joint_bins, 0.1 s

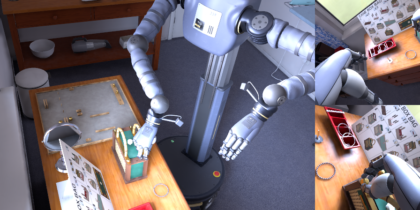R joints 59 -5 -91 58 27 -57 68, 581 128 150, 0 0 -100, 97 24 0, 9, tips 14 34 124, 24 58 125, 6 59 125, -10 43 56, -22 42 51. L joints 47 94 -57 117 76 -44 20, 461 420 363, 0 0 -100, -99 17 0, 96, tips 15 12 123, 21 -106 124, 4 -106 125, -12 -107 122, -28 -104 102. Torso joints 900. Base. Camera 1247 684 1202, -58 -46 -67, -68 73 9

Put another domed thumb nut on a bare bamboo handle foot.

128 128 128 127 128 129 128 18 128 121 130 129 132 129 128 132 130 128 128 128 128 128 128 128 128 128 128 128 128 128 255 128 128 128 128 128 128 128 128 128 128 128 128 128 128 128 128 128 128 128
